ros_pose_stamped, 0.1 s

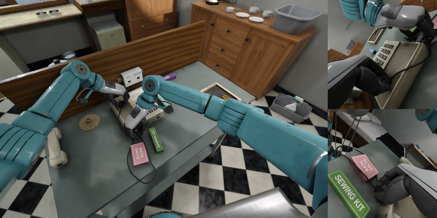R 455 1 27, -3 -2 -100, -33 94 -1, 10, tips 15 35 124, 24 60 125, 7 61 125. L 609 55 63, 13 0 -99, -6 100 -1, 10, tips 14 -33 125, 24 -57 125, 6 -59 126. Base. Camera 126 -20 554, 62 -16 -76, -26 -97 0
right_pose: {position: {x: 0.4551, y: 0.0013, z: 0.0267}, orientation: {x: 0.166, y: -0.986, z: 0.008, w: 0.018}}
right_gripper: {position: 0.0105}
right_thumb: {thumb_x: 0.0150, thumb_y: 0.0350, thumb_z: 0.1240}
right_index: {index_x: 0.0239, index_y: 0.0603, index_z: 0.1254}
right_middle: {middle_x: 0.0070, middle_y: 0.0606, middle_z: 0.1252}
left_pose: {position: {x: 0.6092, y: 0.0553, z: 0.0633}, orientation: {x: -0.031, y: 0.997, z: -0.001, w: 0.064}}
left_gripper: {position: 0.0102}
left_thumb: {thumb_x: 0.0138, thumb_y: -0.0326, thumb_z: 0.1247}
left_index: {index_x: 0.0236, index_y: -0.0569, index_z: 0.1249}
left_middle: {middle_x: 0.0063, middle_y: -0.0587, middle_z: 0.1257}
base: {forward: 0.0000, left: 0.0000, turn_left: 0.000}

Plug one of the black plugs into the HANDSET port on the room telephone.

right_pose: {position: {x: 0.4596, y: 0.0034, z: 0.0269}, orientation: {x: 0.166, y: -0.986, z: 0.006, w: 0.017}}
right_gripper: {position: 0.0000}
right_thumb: {thumb_x: 0.0172, thumb_y: 0.0541, thumb_z: 0.1170}
right_index: {index_x: 0.0217, index_y: 0.0504, index_z: 0.1215}
right_middle: {middle_x: 0.0056, middle_y: 0.0513, middle_z: 0.1204}
left_pose: {position: {x: 0.6083, y: 0.0600, z: 0.0513}, orientation: {x: -0.031, y: 0.998, z: 0.009, w: 0.062}}
left_gripper: {position: 0.0000}
left_thumb: {thumb_x: 0.0181, thumb_y: -0.0563, thumb_z: 0.1164}
left_index: {index_x: 0.0219, index_y: -0.0475, index_z: 0.1211}
left_middle: {middle_x: 0.0056, middle_y: -0.0486, middle_z: 0.1212}
